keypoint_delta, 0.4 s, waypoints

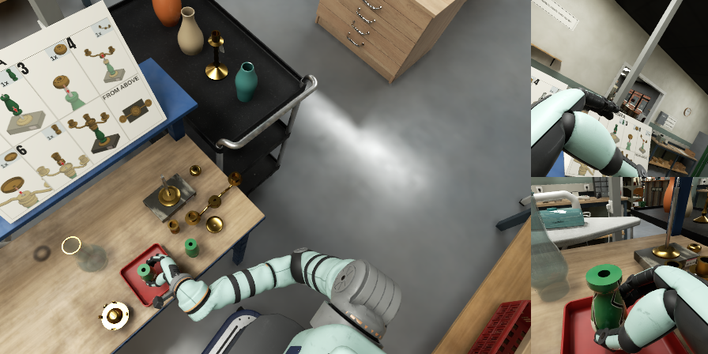R -206 1034 166, -72 69 -9, -9 3 100, 32, tips 13 15 105, 20 60 105, 4 60 105. L -346 519 -57, 62 6 78, 75 27 -61, 81, tips 13 10 103, 18 -89 104, 3 -89 105. Base. Camera 1952, 10 91 41, 99 -11 0

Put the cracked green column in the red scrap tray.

R501516501498501513501500484t502518496i499491498m501493498 L501500501499499500498500499 B500500500
